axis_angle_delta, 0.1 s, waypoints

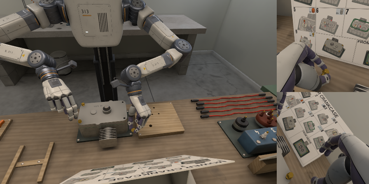R 586 -103 189, 39 9 -92, 75 54 37, 57, tips 15 10 124, 24 83 125, 7 83 126, -10 40 66, -22 39 60. L 627 134 108, 28 -33 -90, -76 -65 0, 2, tips 15 -35 124, 16 -59 126, 7 -45 65, -10 -43 58, -22 -41 53. Base. Camera 991 80 604, -76 14 -63, 16 99 3

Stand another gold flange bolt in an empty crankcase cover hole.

right position: 0.0 -0.1 -0.1; rotation: -0.76 0.65 -0.04 0.5; gripper: 5.7; thumb: 0.0 0.0 0.0; index: 0.0 0.0 0.0; middle: 0.0 0.1 -0.1; ring: 0.0 0.1 -0.1; little: 0.1 0.0 -0.2
left position: -2.5 -1.0 2.5; rotation: -0.77 -0.60 -0.22 17.6; gripper: 0.0; thumb: 0.1 -0.7 -0.2; index: 0.1 0.5 -0.1; middle: 0.0 0.1 0.2; ring: 0.0 0.1 0.2; little: 0.1 0.1 0.1
base: 0.0 0.0 0.0
